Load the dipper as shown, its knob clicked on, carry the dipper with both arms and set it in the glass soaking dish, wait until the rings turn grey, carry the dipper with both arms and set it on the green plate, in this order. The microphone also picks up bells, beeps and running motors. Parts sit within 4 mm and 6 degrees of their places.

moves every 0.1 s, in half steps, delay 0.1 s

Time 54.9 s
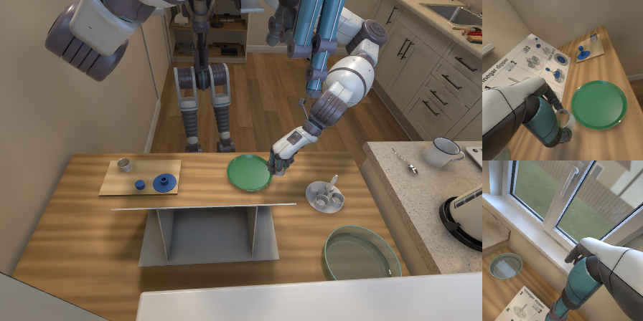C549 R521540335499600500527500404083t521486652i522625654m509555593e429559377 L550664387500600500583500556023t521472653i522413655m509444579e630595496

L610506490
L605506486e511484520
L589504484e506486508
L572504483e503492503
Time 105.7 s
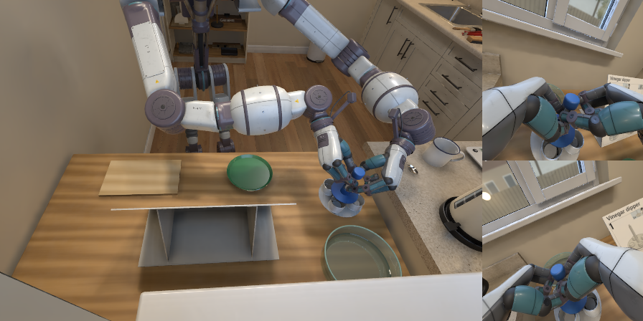C549 R591635350571562465456500410000t522544652i524570654m509556579e453617399 L592642350427568496494499600001t522458652i525429654m509444578e621614493

R510482407498480499500e478448462 L512482414498480499500
R513492404500480500500e484456470 L515492412498480499500
R514500402501480498500e491468481 L515500410499478497500
R513506404499480497500e498472485 L515506412499480497500
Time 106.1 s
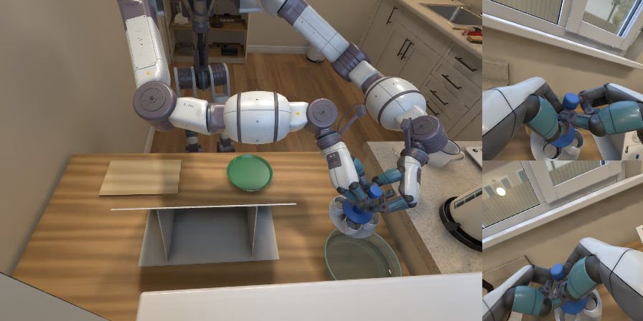C549 R594633334574562474467500406000t521544652i524570654m509556579e451608393 L595641334428568487482499598000t522457652i525429654m509444578e616613480

R512508407499482497500e507472490 L515508417499482497500
R511510418498486499500e516476495 L513512424500484500500
R509508430498492499500e521480498 L510510434498488499500
R506508447500496500500e521486500 L507510450499494497500
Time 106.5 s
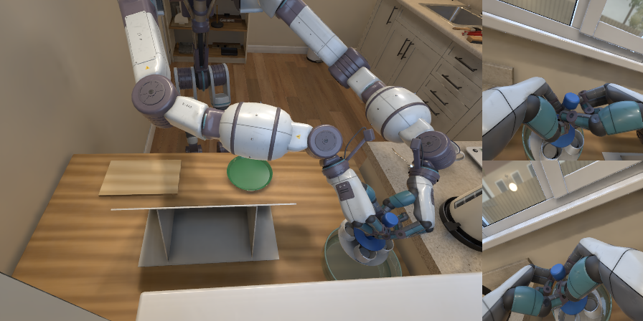C549 R597635317577562482477500403000t522543652i524570654m509556579e454602392 L598642317429567480472499596000t522457652i525429654m509444578e609611466

R503506463e516490501 L506506466
R503500478e512492502 L504502480
R501500490
L500502500
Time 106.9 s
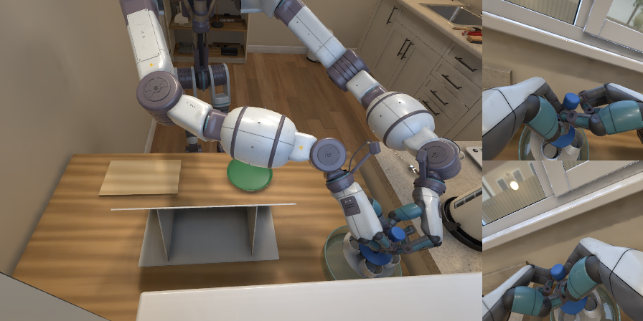C549 R597636311577562483478501403000t522543652i524570654m509556579e456601392 L598643312430568479471500596000t522457652i525429654m509444578e606609460

hold
hold
hold
R492516500 L494518500
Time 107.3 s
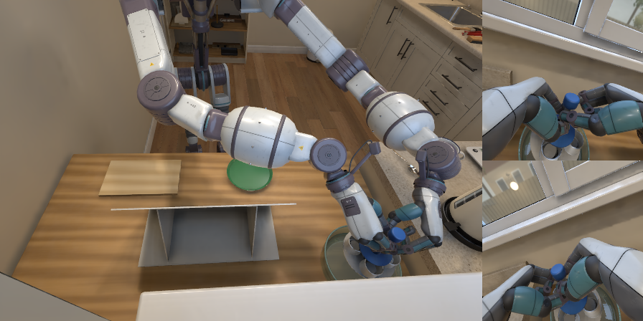C549 R597636311577562483478500403000t521543652i524570654m509556579e456601392 L598643311430568479471500596000t522457652i525429654m509444578e606609460

R488534498 L490534499
R488552498t503516495m500500499 L490552499
R494554498e499524510 L495556496
R497556501e505522512 L501558498
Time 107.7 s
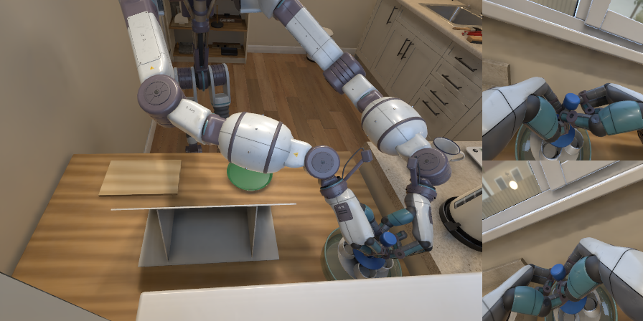C549 R595645311577562483477501403000t522544652i524570654m509556579e456605394 L597652311430568479471500596000t522458652i525429654m509444578e602613459

R499558504e508524515 L500560500
R499552504e508522515 L499554502500498500500
R499546504e509520513 L499548502
R499536502e507514511 L500536500
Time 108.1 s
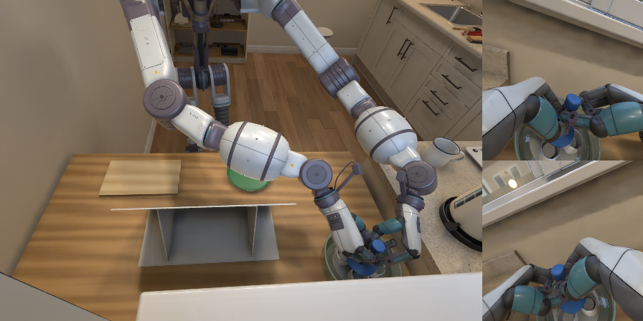C549 R595656311577562483478500403000t522544652i524570654m509556579e458610396 L597664311430568478471500596001t522458652i525430654m509444578e599616457

R499524502e506510508 L500526500t503487496
R500512500e503504505 L500512500
Re499502502
L500502500
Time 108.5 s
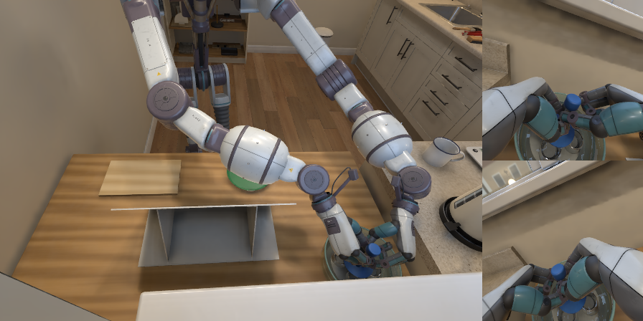C549 R595660311577562483478500403000t522544652i524570654m509556579e458611398 L597667311430568478471500596001t522458652i525430654m509444578e597617456

hold
hold
hold
R499504502 L500504500
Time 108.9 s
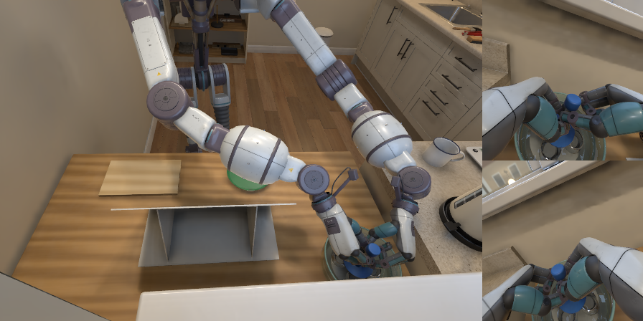C549 R595660311577562482478500403000t522544652i524570654m509556579e458611398 L597667311430568478471500596001t522458652i525430654m509444578e597617456

R499508502 L500510500
R500512500 L500512500
R500510500 L500512500
R498510499 L500510500
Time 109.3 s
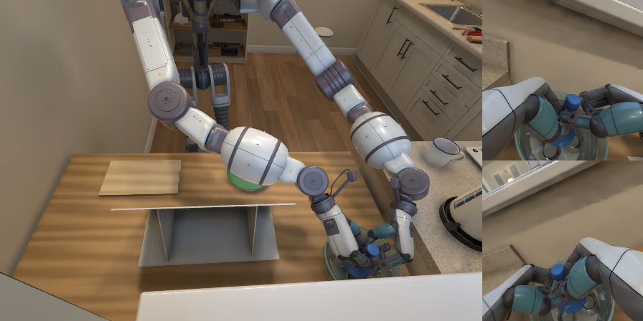C549 R595662311577562483478500403000t522544652i524570654m509556579e459612398 L597669311430568478471500596001t522458652i525430654m509444578e596618456

R498512499 L500512500
R500498500 L500498500
R500498500
hold
